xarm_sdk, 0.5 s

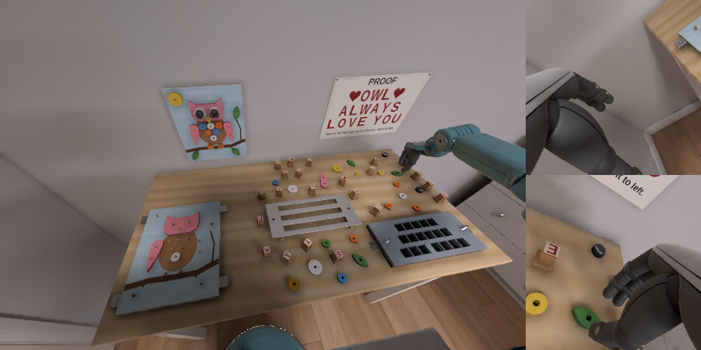R 583 -632 52, 0 0 -100, 84 -54 1, 32, tips 15 23 125, 21 70 126, 5 71 126. L 282 468 167, 0 0 -100, -98 -17 0, 96, tips 15 12 123, 21 -106 124, 4 -106 125. Base. Head -9 46. Camera 165 -12 518, 69 -10 -72, -15 -99 0
right.set_servo_cartesian([582.6, -632.2, 52.3, 179.7, 0.1, 57.4])
right.set_gripper_position(284)
right.move_thumb(15.0, 23.4, 124.6)
right.move_index(21.3, 70.3, 126.0)
right.move_middle(4.5, 70.8, 125.8)
left.set_servo_cartesian([282.1, 467.6, 166.8, -179.8, 0.0, -79.9])
left.set_gripper_position(850)
left.move_thumb(15.2, 12.0, 123.1)
left.move_index(21.2, -105.7, 124.2)
left.move_middle(4.1, -106.2, 125.3)
base.move(0.0, 0.0, 0.0)
head.move(-8.6, 45.9)

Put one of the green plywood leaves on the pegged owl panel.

right.set_servo_cartesian([585.4, -632.2, 14.8, 179.7, 0.0, 58.1])
right.set_gripper_position(285)
right.move_thumb(15.1, 23.5, 124.7)
right.move_middle(4.6, 70.2, 125.8)
left.set_servo_cartesian([282.3, 467.6, 166.8, -179.9, 0.0, -79.9])
base.move(0.1, 0.2, 0.0)
head.move(-8.7, 45.9)
